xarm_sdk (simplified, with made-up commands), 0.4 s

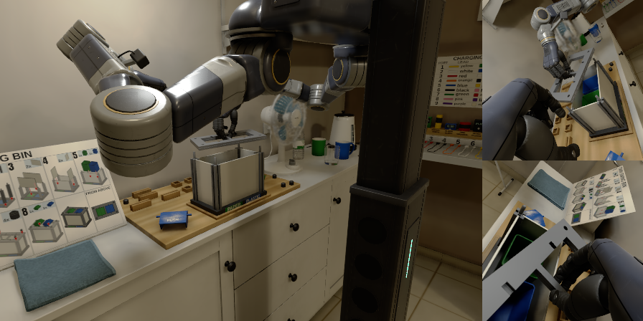R 457 -34 246, 0 -1 -100, 16 99 -1, 4, tips 17 38 124, 22 58 125, 7 54 126, -13 51 122, -15 29 92. L 343 286 354, 9 -30 -95, -29 90 -31, 25, tips 15 -19 124, 15 -74 125, 6 -43 74, -10 -40 66, -21 -39 59. Base. Camera -317 658 449, 69 -67 -27, -70 -71 -2
right.set_servo_cartesian([457.2, -33.7, 246.0, -179.7, 0.0, 170.9])
right.set_gripper_position(33)
right.move_thumb(17.4, 37.5, 123.6)
right.move_index(22.3, 58.3, 125.1)
right.move_middle(6.8, 54.3, 125.6)
right.move_ring(-12.5, 51.3, 121.9)
right.move_little(-15.4, 29.4, 91.6)
left.set_servo_cartesian([342.6, 286.0, 353.8, -161.9, -0.3, -162.1])
left.set_gripper_position(218)
left.move_thumb(14.6, -19.0, 124.4)
left.move_index(14.8, -73.8, 125.0)
left.move_middle(6.3, -43.4, 74.1)
left.move_ring(-9.6, -39.9, 65.7)
left.move_little(-21.3, -39.1, 59.3)
base.move(0.0, 0.0, 0.0)

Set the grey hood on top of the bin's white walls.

right.set_servo_cartesian([434.9, -15.6, 246.7, -180.1, -0.3, 188.3])
right.set_gripper_position(0)
right.move_thumb(19.4, 67.2, 108.7)
right.move_index(20.0, 41.5, 117.8)
right.move_middle(5.2, 41.0, 118.5)
right.move_ring(-12.5, 51.2, 121.7)
right.move_little(-15.3, 29.4, 91.5)
left.set_servo_cartesian([342.4, 285.8, 353.9, -161.9, -0.3, -162.1])
left.set_gripper_position(217)
left.move_thumb(14.7, -19.0, 124.5)
left.move_index(14.6, -73.9, 125.0)
left.move_middle(6.2, -43.5, 74.4)
left.move_ring(-9.7, -40.4, 65.7)
left.move_little(-21.0, -39.1, 59.2)
base.move(0.1, -0.1, 0.0)
